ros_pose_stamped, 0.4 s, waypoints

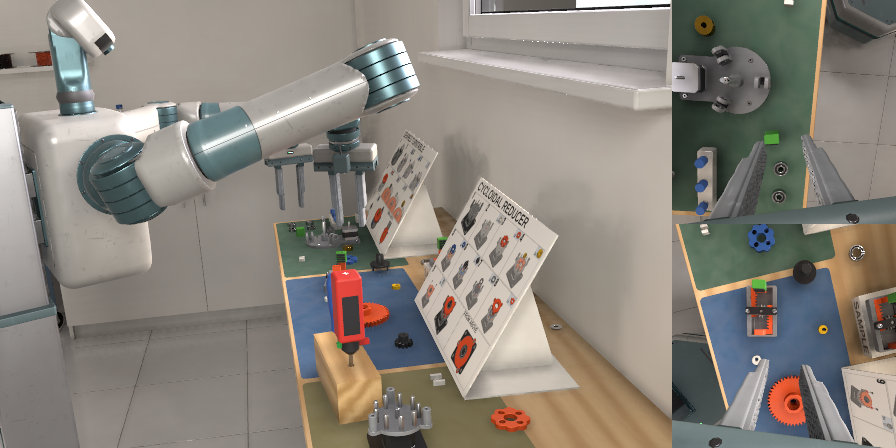R 567 -96 180, 8 8 -99, 69 -72 0, 38. L 677 401 102, -1 0 -100, -98 21 1, 44. Base. Camera -222 -1383 606, 48 83 -28, 85 -52 -6
right_pose: {position: {x: 0.5666, y: -0.0957, z: 0.1802}, orientation: {x: -0.927, y: -0.371, z: -0.051, w: 0.021}}
right_gripper: {position: 0.0383}
left_pose: {position: {x: 0.6774, y: 0.4015, z: 0.1015}, orientation: {x: 0.629, y: -0.777, z: -0.002, w: 0.006}}
left_gripper: {position: 0.0445}
base: {forward: 0.0000, left: 0.0000, turn_left: 0.000}

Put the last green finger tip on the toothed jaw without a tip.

right_pose: {position: {x: 0.5275, y: -0.2032, z: 0.2437}, orientation: {x: -0.946, y: -0.323, z: -0.023, w: 0.009}}
left_pose: {position: {x: 0.6991, y: 0.4099, z: 0.0470}, orientation: {x: 0.605, y: -0.796, z: 0.001, w: -0.003}}
